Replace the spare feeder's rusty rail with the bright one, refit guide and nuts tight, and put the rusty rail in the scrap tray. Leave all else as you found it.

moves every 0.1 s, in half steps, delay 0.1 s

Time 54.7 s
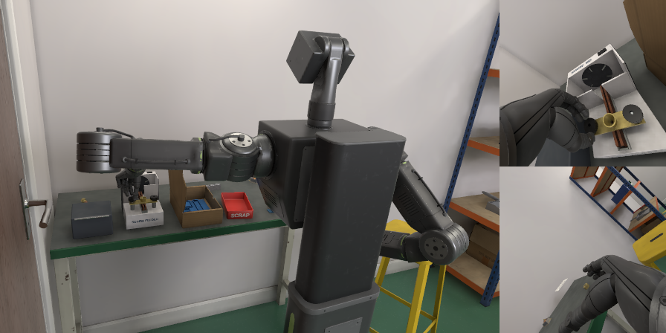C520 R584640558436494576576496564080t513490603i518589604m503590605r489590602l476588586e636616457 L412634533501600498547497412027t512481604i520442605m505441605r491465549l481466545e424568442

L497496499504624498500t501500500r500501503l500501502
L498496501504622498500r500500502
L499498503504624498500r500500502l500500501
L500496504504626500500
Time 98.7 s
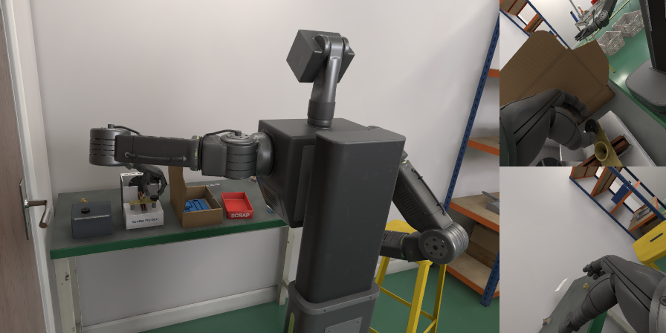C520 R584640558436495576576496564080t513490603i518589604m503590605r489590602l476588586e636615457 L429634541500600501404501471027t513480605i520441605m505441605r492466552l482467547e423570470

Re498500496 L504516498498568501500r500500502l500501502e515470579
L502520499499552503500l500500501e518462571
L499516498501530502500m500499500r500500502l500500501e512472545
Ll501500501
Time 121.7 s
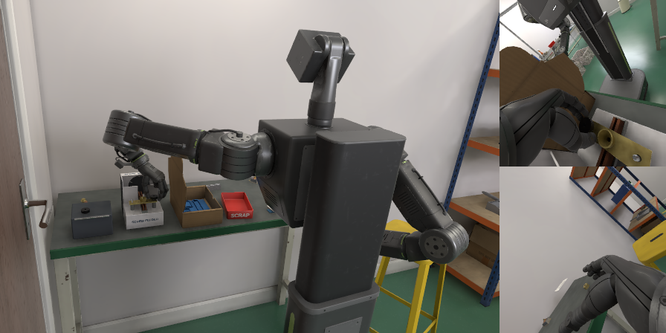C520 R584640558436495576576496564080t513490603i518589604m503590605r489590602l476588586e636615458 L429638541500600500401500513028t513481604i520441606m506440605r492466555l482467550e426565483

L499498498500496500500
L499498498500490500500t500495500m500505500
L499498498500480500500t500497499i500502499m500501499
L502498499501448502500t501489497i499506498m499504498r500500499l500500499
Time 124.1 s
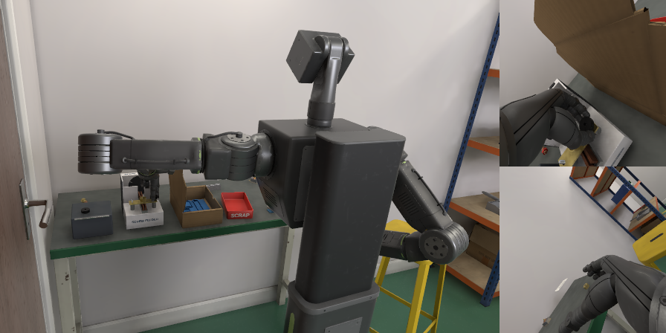C520 R584640558436495576576496564080t513490603i518589604m503590605r489590602l476588586e636615457 L429637540500600498496498400021t512478604i520443606m505444605r492465548l482467544e423569448

L502480499502614499500t500503500i500498500m500497500
L503478501502624499500t500503500i500498500m500497500
L505482502503634496500i500498500
L505490502501640497500r500500502l501500501
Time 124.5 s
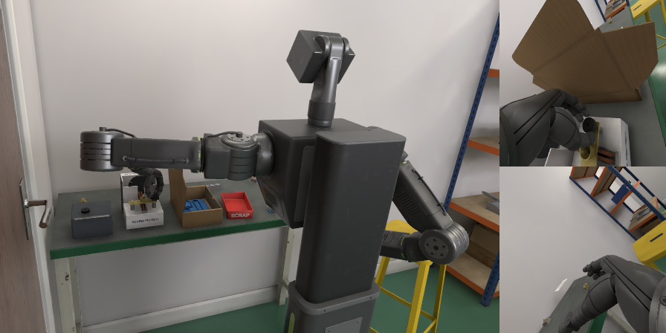C520 R584640558436494576576496564080t513490603i518589604m503590605r489590602l476588586e636615457 L429634540499600499430499428027t512480604i520441606m505441605r492465548l482467544e422569455

L505496502501628497500l501501502
L504502500502608499500r500501505l500501504e505506590
L504504500500590500500
Re498500501 L505510497500580500500r499500503l500500502e511484581
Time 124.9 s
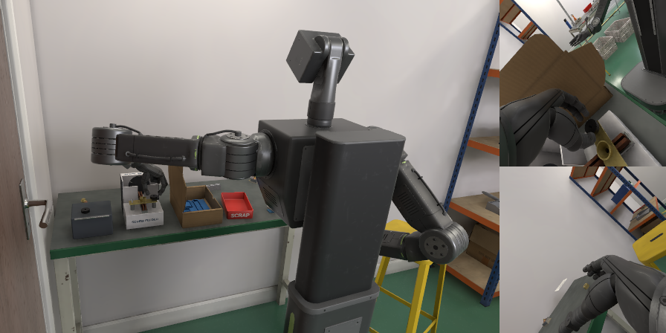C520 R584640558436495576576496564080t513490603i518589604m503590605r489590602l476588586e636615457 L429634541500600501402500478027t512481604i520441605m505441605r492466552l482468547e423570470

Re501500502 L504516498498566501500r500500502l501500501e515468579
L502520499498550501500r500500502l501500501e518460571
L499514498499530503500e512472545
Ll500500501e506488522
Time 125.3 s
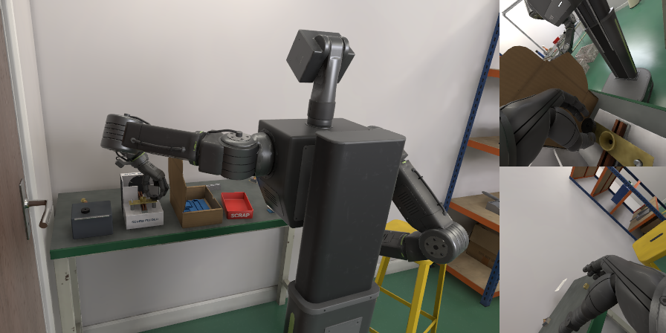C520 R585640558436495576576496564080t513490603i518589604m503590605r489590602l476588586e636615458 L429637541500600500401500513027t512481604i520441605m505441605r492466555l482468549e425565482

L501502497l500500501
hold
L502500499500500500500
hold
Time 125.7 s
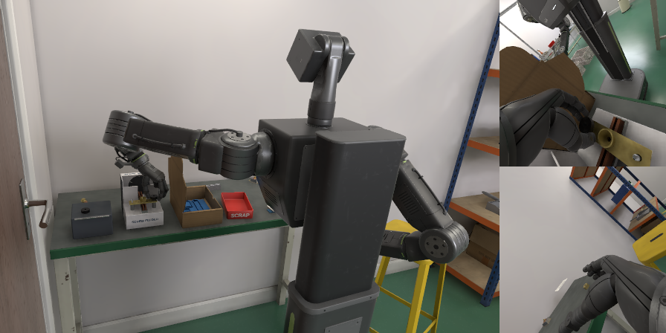C520 R584640558436495576576496564080t513490603i518589604m503590605r489590602l476588586e636615458 L429638541500600500401500513027t512481604i520441605m505441605r492466555l482468549e425565483

hold
L502498499t501498500i500503500m500502500
L500498500500498500500t501495500i500505500m500505500
L500498500500496500500i500505500
L502498499500492500500t500496500i500504500m500505500
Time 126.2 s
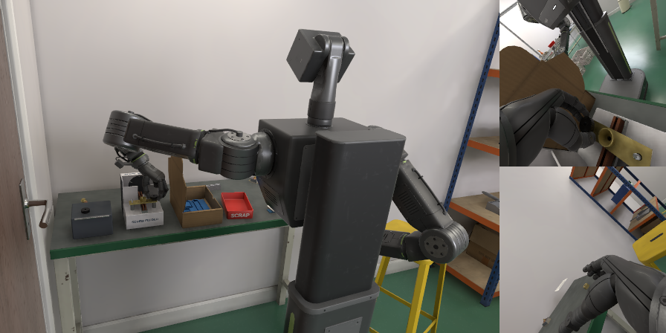C520 R584640558436495576576496564080t513490603i518589604m503590605r489590602l476588586e636615458 L429638541500600500401500513021t513478604i520444606m505445605r492466555l482468549e426565483

L501494497500482500500m500501499
L501492497500468500500t501488497i499507498m500505498r500500499l500499499
L501490497500440500500t502478492i498511496m500508496r500500497l500500498
L502490499500410500500t503479493l501500498e483506411
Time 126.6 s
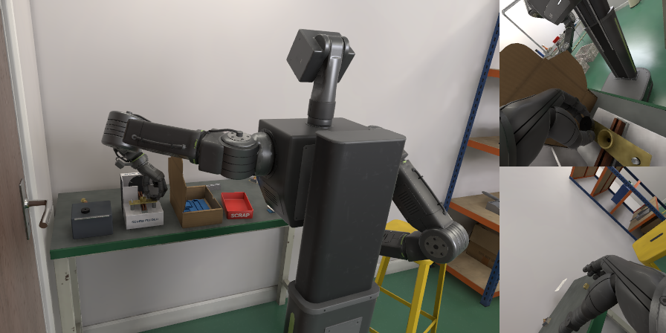C520 R584640558436495576576496564080t513490603i518589604m503590605r489590602l476588586e636615458 L429637541500600500400500495017t511476604i520445606m505447604r492466554l482467549e424565478

L502490499501390502500t504479492i498512496m500509496l501500498e484508390
L504490498501380502500t505478491i498513495r500500498l501499498
L504490498503378501500t505479492r500500498l500500498
L504490498502378499500t505481493i498512496r500500498l500500498
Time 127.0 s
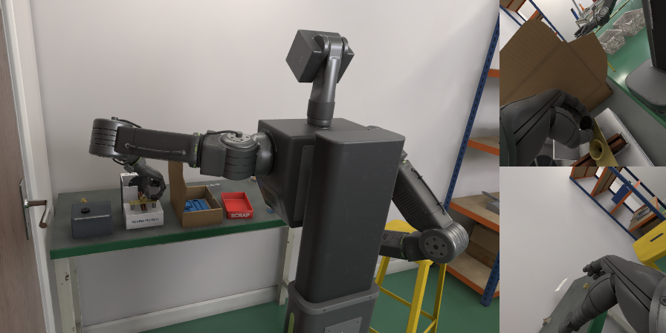C520 R584640558436495576576496564080t513490603i518589604m503590605r489590602l476588586e636615458 L428637541499600499425498434016t511474604i521445605m505447604r492466551l483467546e422566460

L504490498502384499500t505483494m500508497r500500498l500500498e502508420
L504490500502388499500t505485495i498510497m500507498r500500498e504510438
Re499500498 L506490499503388501500t505486495m500506498r500500498e507518453
L506490499503388501500t504487496i498509497m499506498l500499499e505514473
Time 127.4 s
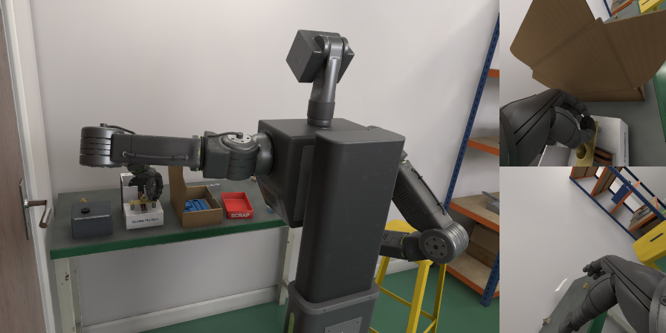C520 R584640558436495576576496564080t513490603i518589604m503590605r489590602l476588586e636615458 L428637541500600498476498403017t512475604i521445605m506446605r492466549l482467544e423568449

L505488502505412502500t504488496r499499498e501510488
L504488503505448502500i498509497m499506497e499504498
Lt505488496l500499499e500500500
Lt505486496m500505498r500499499
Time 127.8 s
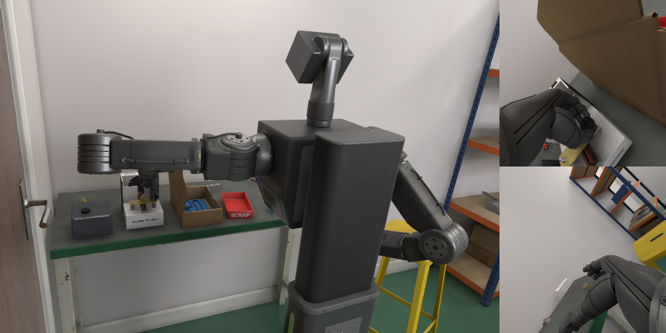C520 R584640558436495576576496564080t513490603i518589604m503590605r489590602l476588586e636616457 L429637541501600500523500403017t512476604i520446605m504447604r491465547l482466543e423569447

Lt505483494i498510497m500506498
Lt504482494
L503494501499508503500t502492498i499504499m500502499
L504498500499522503500t500501500i501500500m500499500r500501500
